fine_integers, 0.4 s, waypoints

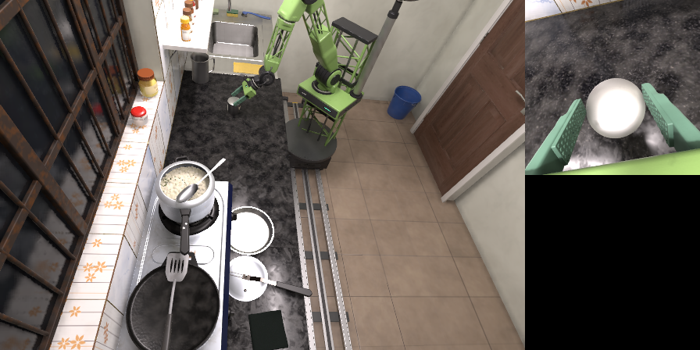R 715 -214 86, 58 -43 -69, -59 -81 0, 76. Base. Camera 1726 775 1248, -50 -34 -79, -68 72 13
71452,-21388,8579,25536,-8387,10837,7631,0,0,0

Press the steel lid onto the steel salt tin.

71452,-21388,8579,25678,-8439,10605,9534,6,-3,5
